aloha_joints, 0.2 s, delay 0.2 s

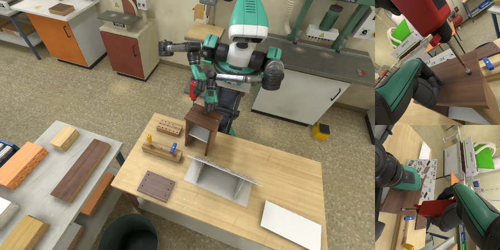R joints 101 61 -65 115 91 -78 -12, 451 -169 492, 36 -20 -91, 48 88 0, 36, tips 11 21 124, 17 71 125, 2 73 125, -15 65 121, -27 66 109. L joints 109 3 -102 104 -127 98 -65, 444 -91 334, 32 6 -95, -92 -24 -32, 0, tips 21 -44 80, 17 -50 125, 6 -44 75, -10 -40 66, -22 -39 60. Torso joints 355. Base. Camera 1208 30 1209, -58 -18 -80, -33 94 3
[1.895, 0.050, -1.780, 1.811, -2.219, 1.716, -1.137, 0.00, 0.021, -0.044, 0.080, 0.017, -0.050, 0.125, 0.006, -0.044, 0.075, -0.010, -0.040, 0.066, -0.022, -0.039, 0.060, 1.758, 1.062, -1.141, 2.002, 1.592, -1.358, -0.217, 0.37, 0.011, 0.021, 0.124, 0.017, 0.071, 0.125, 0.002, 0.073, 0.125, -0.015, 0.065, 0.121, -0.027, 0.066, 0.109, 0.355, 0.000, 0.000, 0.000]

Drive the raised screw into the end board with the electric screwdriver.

[1.867, 0.046, -1.808, 1.779, -2.220, 1.684, -1.151, 0.00, 0.022, -0.045, 0.080, 0.015, -0.062, 0.127, 0.006, -0.044, 0.075, -0.010, -0.041, 0.066, -0.022, -0.039, 0.060, 1.755, 1.063, -1.144, 2.004, 1.590, -1.359, -0.214, 0.21, 0.028, 0.075, 0.095, 0.020, 0.039, 0.113, 0.003, 0.053, 0.119, -0.013, 0.060, 0.119, -0.027, 0.066, 0.109, 0.354, 0.000, 0.000, 0.000]
